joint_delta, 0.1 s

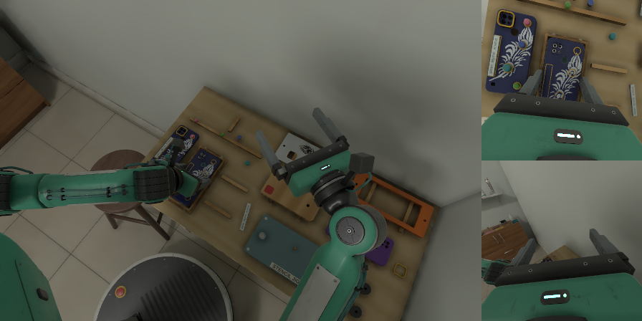R joints 27 0 -24 98 77 -62 132, 584 116 347, 14 99 -7, 99 -15 -3, 110. L joints -15 25 -23 123 -9 -81 -123, 408 266 30, 47 21 -86, 42 -91 1, 78. Torso joints 772. Base. Camera 365 -61 804, 21 34 -91, 84 -55 -1

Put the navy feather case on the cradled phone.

L500500500499500500500510 B500500500
